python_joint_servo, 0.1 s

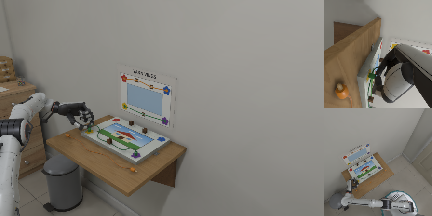R joints -50 47 54 -102 107 -1, 664 339 50, 10 -86 -50, 99 9 4, 0, tips 23 53 154, 26 78 157, 9 62 101, -14 58 90, -31 56 82. Torso joints 237. Base. Camera -66 -666 690, 75 54 -39, 60 -80 4
arm.servo_j([-0.876, 0.821, 0.948, -1.780, 1.875, -0.019])
arm.gripper.move(0.000)
arm.move_thumb(0.023, 0.053, 0.154)
arm.move_index(0.026, 0.078, 0.157)
arm.move_middle(0.009, 0.062, 0.101)
arm.move_ring(-0.014, 0.058, 0.090)
arm.move_little(-0.031, 0.056, 0.082)
torso.move(0.237)
base.move(0.000, 0.000, 0.000)

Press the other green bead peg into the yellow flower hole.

arm.servo_j([-0.876, 0.820, 0.962, -1.778, 1.875, -0.013])
arm.move_thumb(0.025, 0.057, 0.153)
arm.move_index(0.027, 0.072, 0.155)
arm.move_middle(0.009, 0.062, 0.102)
arm.move_little(-0.030, 0.056, 0.082)
